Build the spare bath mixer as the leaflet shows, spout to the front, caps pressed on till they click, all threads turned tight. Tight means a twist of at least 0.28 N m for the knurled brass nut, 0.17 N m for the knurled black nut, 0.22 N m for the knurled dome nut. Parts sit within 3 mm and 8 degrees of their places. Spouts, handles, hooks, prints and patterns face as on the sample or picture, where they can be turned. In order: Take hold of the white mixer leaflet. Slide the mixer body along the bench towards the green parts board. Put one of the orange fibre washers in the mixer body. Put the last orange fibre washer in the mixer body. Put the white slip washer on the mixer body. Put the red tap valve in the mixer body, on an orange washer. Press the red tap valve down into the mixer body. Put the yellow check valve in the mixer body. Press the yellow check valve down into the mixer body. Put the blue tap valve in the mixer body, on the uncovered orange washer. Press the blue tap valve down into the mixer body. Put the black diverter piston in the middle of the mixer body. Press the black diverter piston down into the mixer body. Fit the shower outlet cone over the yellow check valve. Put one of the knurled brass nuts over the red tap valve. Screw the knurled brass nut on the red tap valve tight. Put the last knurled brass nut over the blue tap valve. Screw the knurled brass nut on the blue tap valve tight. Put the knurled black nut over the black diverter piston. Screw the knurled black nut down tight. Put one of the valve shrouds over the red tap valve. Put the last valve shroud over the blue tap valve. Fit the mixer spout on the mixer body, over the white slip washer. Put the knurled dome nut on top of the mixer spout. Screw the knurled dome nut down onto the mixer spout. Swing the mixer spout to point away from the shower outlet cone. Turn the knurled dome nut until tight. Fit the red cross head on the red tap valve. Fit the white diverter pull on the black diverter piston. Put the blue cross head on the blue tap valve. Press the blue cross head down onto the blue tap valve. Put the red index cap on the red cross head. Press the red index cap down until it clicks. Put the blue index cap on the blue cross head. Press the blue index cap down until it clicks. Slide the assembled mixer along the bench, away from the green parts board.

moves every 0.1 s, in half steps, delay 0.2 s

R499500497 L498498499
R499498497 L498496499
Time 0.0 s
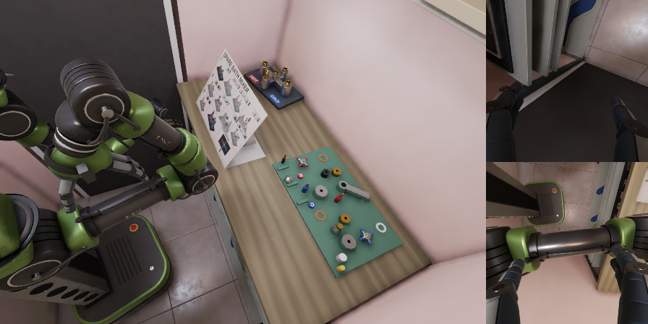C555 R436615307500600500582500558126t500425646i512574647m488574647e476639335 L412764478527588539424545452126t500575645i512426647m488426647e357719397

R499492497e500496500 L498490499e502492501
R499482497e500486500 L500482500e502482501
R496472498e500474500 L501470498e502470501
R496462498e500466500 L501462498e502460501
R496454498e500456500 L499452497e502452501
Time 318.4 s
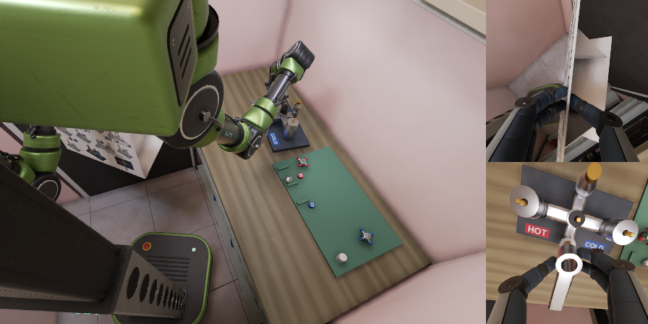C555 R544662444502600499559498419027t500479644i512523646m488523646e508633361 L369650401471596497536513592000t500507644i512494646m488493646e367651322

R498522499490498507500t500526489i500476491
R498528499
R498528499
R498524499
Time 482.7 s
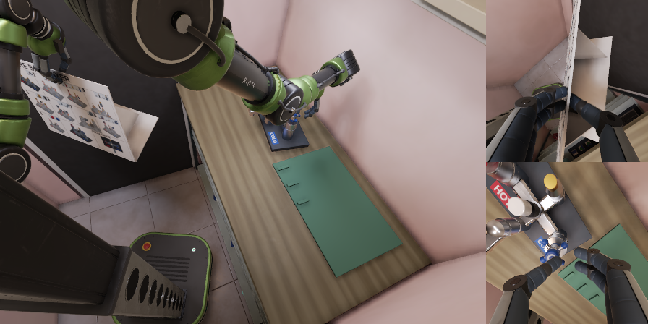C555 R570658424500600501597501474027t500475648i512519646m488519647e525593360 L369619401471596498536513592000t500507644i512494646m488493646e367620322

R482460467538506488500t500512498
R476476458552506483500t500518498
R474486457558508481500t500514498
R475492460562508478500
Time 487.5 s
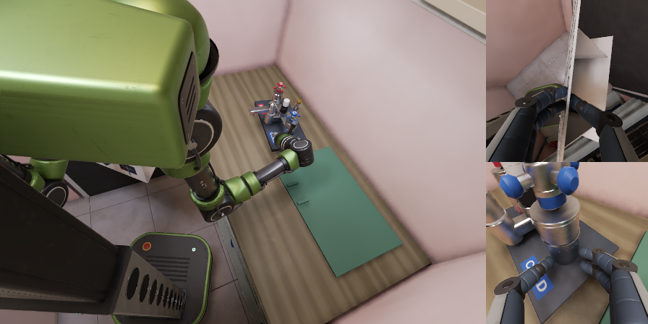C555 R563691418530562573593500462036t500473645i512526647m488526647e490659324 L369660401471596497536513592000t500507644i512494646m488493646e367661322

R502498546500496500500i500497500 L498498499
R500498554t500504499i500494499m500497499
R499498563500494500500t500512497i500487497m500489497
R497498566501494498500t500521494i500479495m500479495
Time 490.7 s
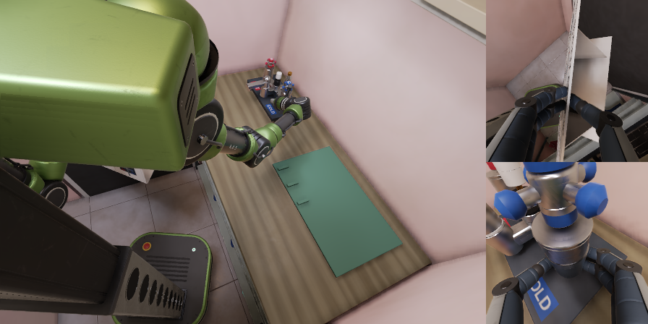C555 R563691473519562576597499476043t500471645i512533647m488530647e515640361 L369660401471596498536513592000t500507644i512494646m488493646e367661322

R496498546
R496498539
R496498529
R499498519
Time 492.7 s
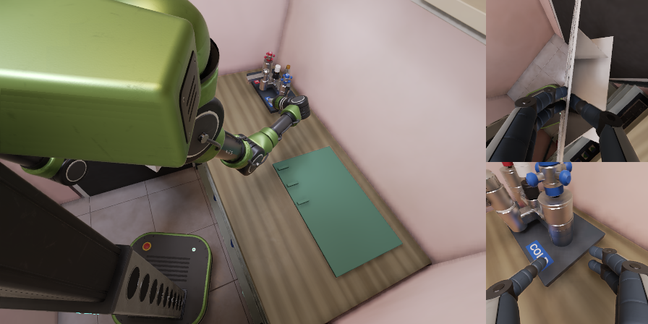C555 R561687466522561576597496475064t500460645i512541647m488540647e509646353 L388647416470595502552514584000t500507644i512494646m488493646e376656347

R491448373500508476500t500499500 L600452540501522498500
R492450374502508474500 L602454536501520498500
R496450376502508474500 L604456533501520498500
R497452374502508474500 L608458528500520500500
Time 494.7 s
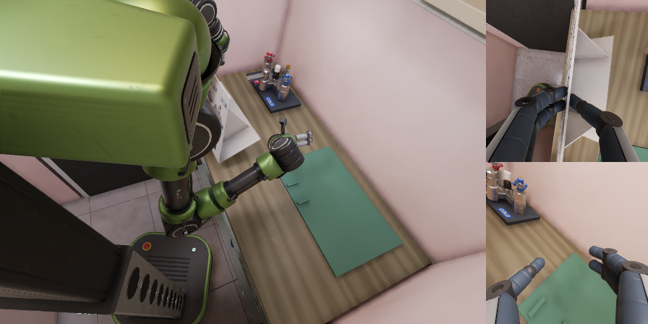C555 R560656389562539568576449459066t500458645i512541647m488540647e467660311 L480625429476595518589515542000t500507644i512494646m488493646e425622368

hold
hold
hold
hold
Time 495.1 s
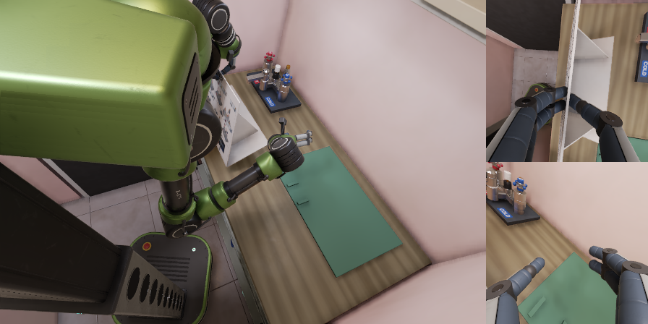C555 R560656389562539568576449459066t500458645i512541647m488540647e466660311 L487626427477596518591514539000t500507644i512494646m488493646e428620367

L504506498
L507516500
L510524500
L510526497
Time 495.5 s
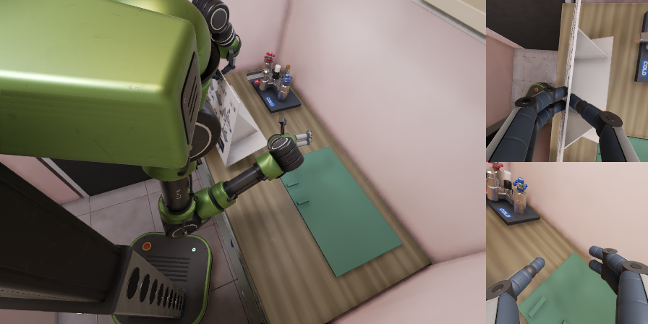C555 R560656389562539568576449459066t500458645i512541647m488540647e466660311 L487626427478596518591514539000t500507644i512494646m488493646e428620367

L510522490
L510520483
L508516479
L511516481
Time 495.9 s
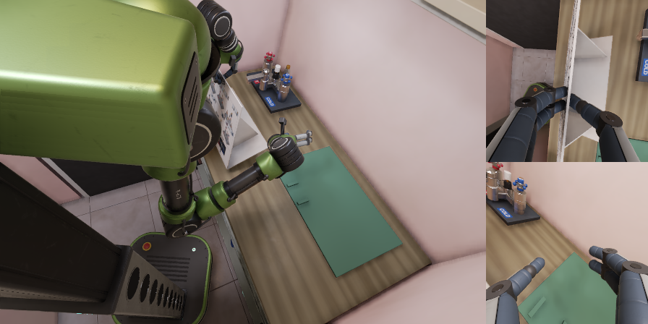C555 R560656389562539568576449459066t500458645i512541647m488540647e467660311 L489631428478596518591514539000t500507644i512494646m488493646e427621366

L520512492
L532510503
L541508512
R498498499 L546508516
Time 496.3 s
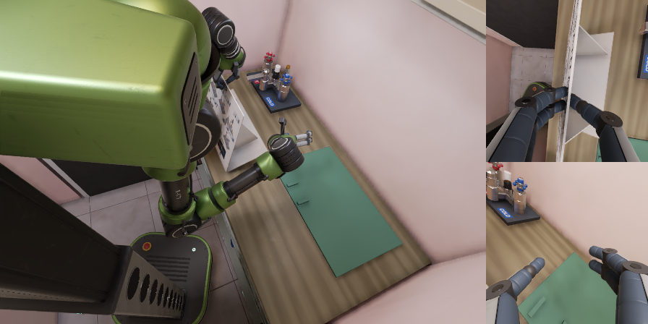C555 R560656389562539568576449459066t500458645i512541647m488540647e466660311 L491634425477596518591514539000t500507644i512494645m488493646e428623364

L544510517t500475485i500522487m500524486
L544510517
L544512517
L544514517
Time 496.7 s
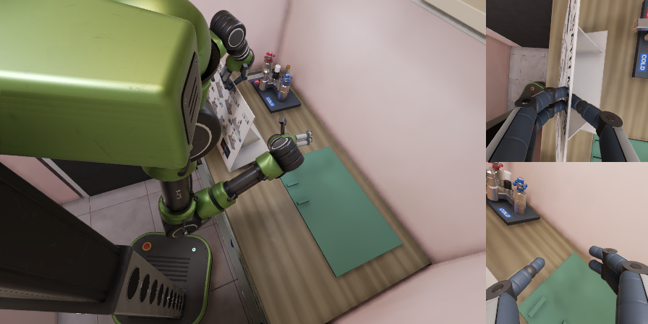C555 R560656389562539568576449459066t500458645i512541647m488540647e467660311 L499636428477596518591515539000t500507645i512494645m488493646e431617365

L543518516
L543520516
L540520516i500521489
L538520515
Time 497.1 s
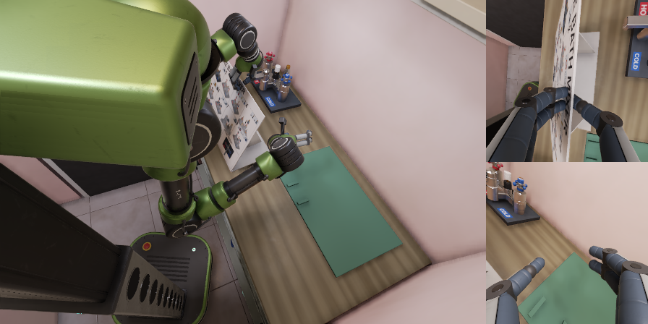C555 R560656389562539568576449459066t500458645i512541647m488540647e467660311 L508639431477596518591515539000t500508645i512495645m488493646e436607368

L526516509
hold
hold
hold
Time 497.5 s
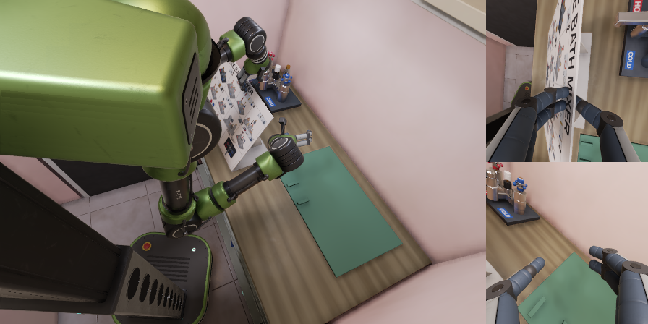C555 R560656389562539568576449459066t500458645i512541647m488540647e467660311 L514642434477596518591515539000t500509645i512495645m488494646e440599369

Lt500472484i500519490m500523487
hold
L497504498
L497508498
L495512496t500485492i500510495m500512494
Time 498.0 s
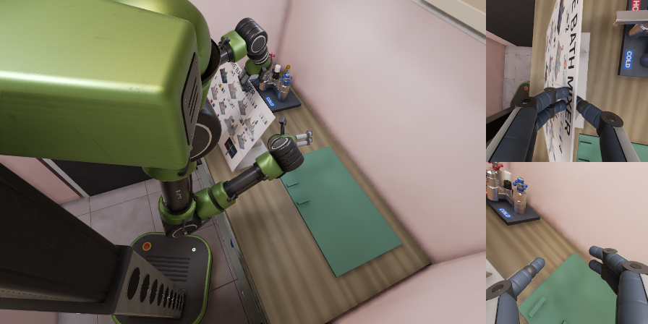C555 R560656389562539568576449459066t500458645i512541647m488540647e466660311 L514643434477596518591514539000t500509645i512495645m488494646e440599369

Lt500499500i500501500m500501500
Lt500501500i500499500m500499500
Lt500502500i500497500m500497500
Lt500503499i500496500m500496500
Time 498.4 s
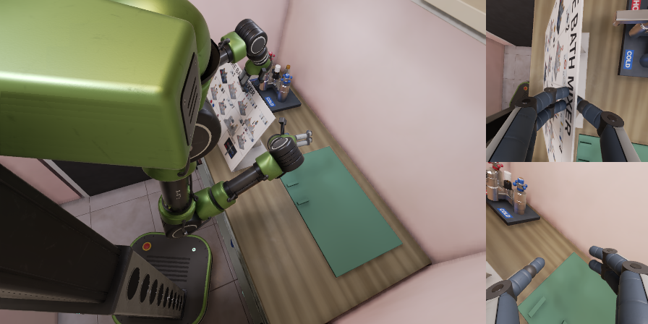C555 R560656389562539568576449459066t500458645i512541647m488540647e467660311 L514643434477596518591514539000t500511646i512495645m488493646e439600369

Lt500508499i500491500m500492500
Lt500514499i500481501m500483500
L497498498t500511500i500484501
Li500490502m500491501
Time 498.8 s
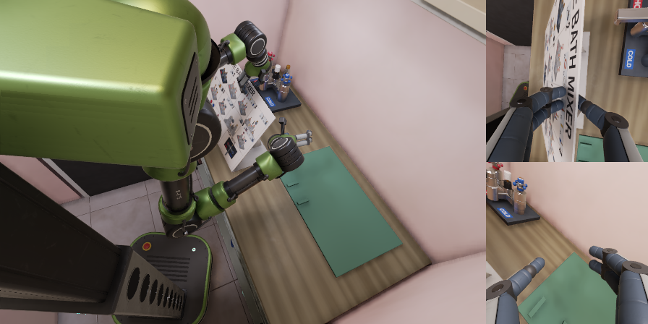C555 R560656389562539568576449459066t500458645i512541647m488540647e467660311 L514645434478596518591514539013t500517645i512488645m488486646e439601369

Li500497501
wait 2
L497496498
L497494498
L500486500
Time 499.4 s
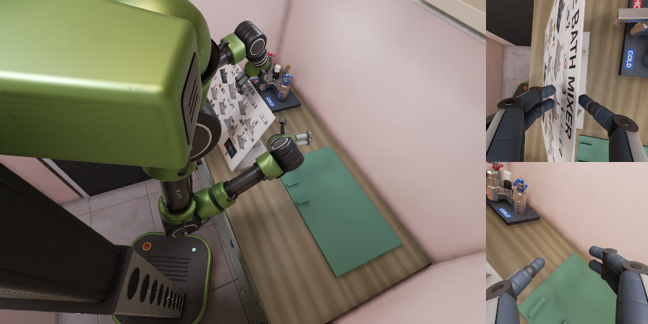C555 R560656389562539568576449459066t500458645i512541647m488540647e467660311 L514645434478596518591514539034t500525645i512475647m488474647e439601369

L506474502
L512458504
L514448505
L514438505501500498500
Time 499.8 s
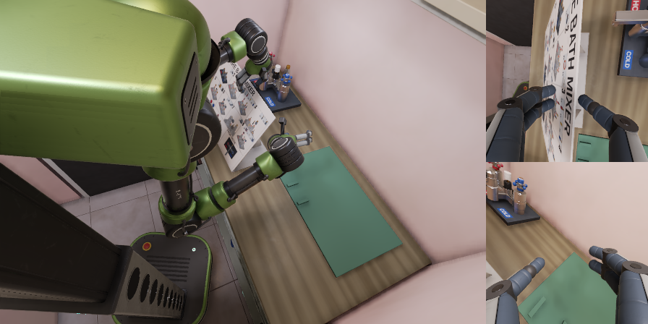C555 R560656389562539568576449459066t500458645i512541647m488540647e467660311 L515642434478596518591514539034t500526645i512475647m488474647e440599369

L510430503
L499428494t500509500i500492500m500492500
L478434479t500514500i500487500m500488500
L450446459m500489500
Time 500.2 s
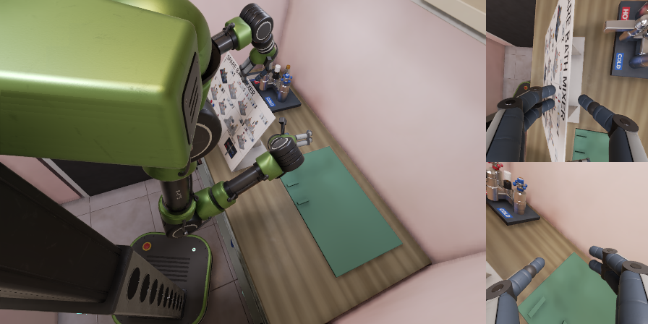C555 R560656389562539568576449459066t500458645i512541647m488540647e467660311 L517632436478596519591513539035t500526645i512475647m488474647e442591370

L423460439
L405468427t500502500
L397474421
L403478425
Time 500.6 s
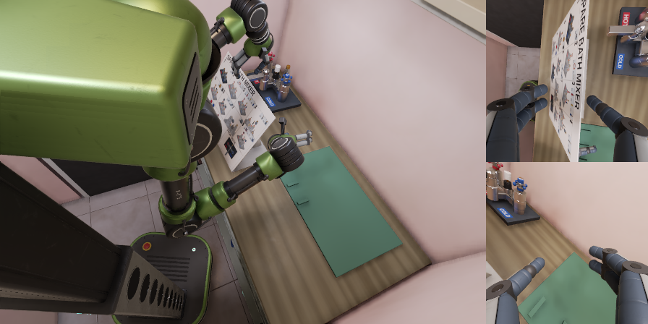C555 R560656389562539568576449459066t500458645i512541647m488540647e467660311 L508623428479596519591512539059t500539645i512463647m488463647e438605367

L418482439
L441488455
L466492475
hold
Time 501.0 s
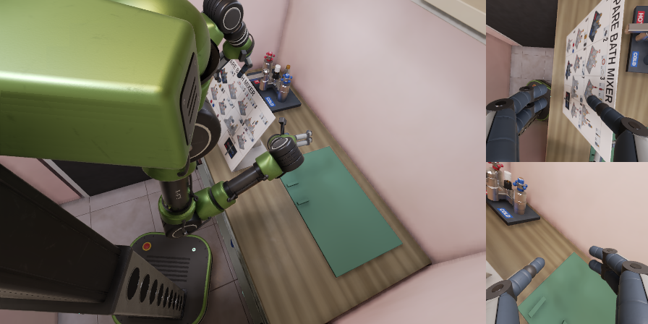C555 R560656389562539568576449459066t500458645i512541647m488540647e467660311 L495620418479596519591512539060t500539645i512462647m488462647e434616363

hold
hold
hold
hold
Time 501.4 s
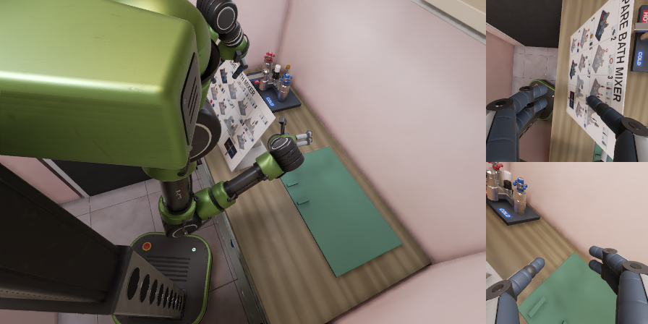C555 R560656389562539568576449459066t500458645i512541647m488540647e467660311 L492620416478596519591513539060t500539645i512462647m488462647e432619362

hold
L497498498
hold
hold
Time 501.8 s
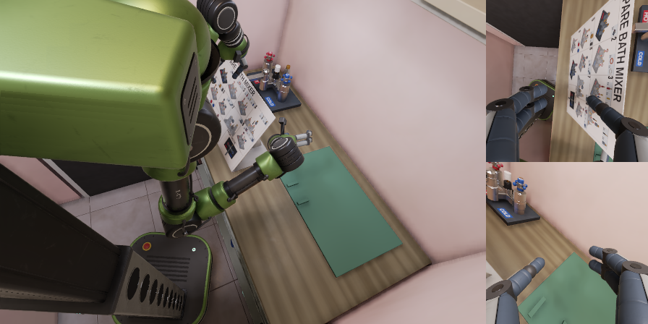C555 R560656389562539568576449459066t500458645i512541647m488540647e467660311 L492620416478596519591513539060t500539645i512462647m488462647e432618362

hold
hold
L497498498
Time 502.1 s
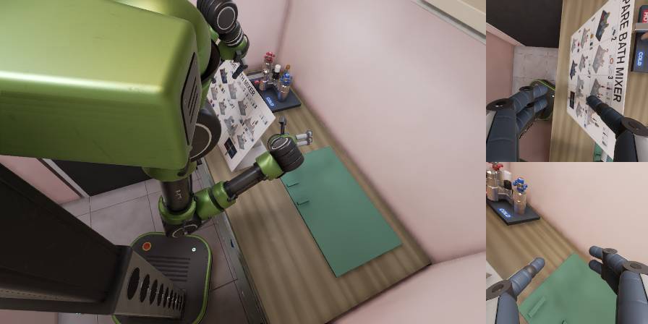C555 R560656389562539568576449459066t500458645i512541647m488540647e467660311 L492620416478596519591513539060t500539645i512462647m488462647e432618362

done
